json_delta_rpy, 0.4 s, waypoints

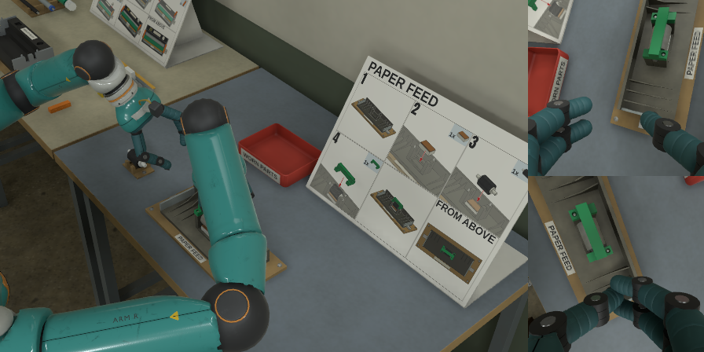R 558 -91 132, 24 14 -96, 95 -23 20, 0, tips 0 -2 143, 12 3 145, -12 3 145. L 555 102 137, 44 -33 -83, -89 -26 -37, 43, tips 0 31 145, 12 -29 147, -12 -29 147. Base. Camera 91 -880 957, 44 64 -63, 83 -56 1

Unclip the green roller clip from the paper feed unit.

{"right": {"position": {"x": 0.5, "y": 39.4, "z": -13.5}, "rotation": {"roll": -1.6, "pitch": 6.8, "yaw": 10.6}, "grip": 0.25, "thumb": {"thumb_x": 0.0, "thumb_y": -23.0, "thumb_z": 2.0}, "index": {"index_x": 0.0, "index_y": 20.0, "index_z": 2.0}, "middle": {"middle_x": 0.0, "middle_y": 20.0, "middle_z": 2.0}}, "left": {"position": {"x": -2.4, "y": 30.4, "z": -1.7}, "rotation": {"roll": 0.0, "pitch": 0.1, "yaw": 0.0}, "thumb": {"thumb_x": 0.0, "thumb_y": 0.2, "thumb_z": -0.1}, "index": {"index_x": 0.0, "index_y": -0.4, "index_z": 0.1}, "middle": {"middle_x": 0.0, "middle_y": -0.4, "middle_z": 0.1}}}
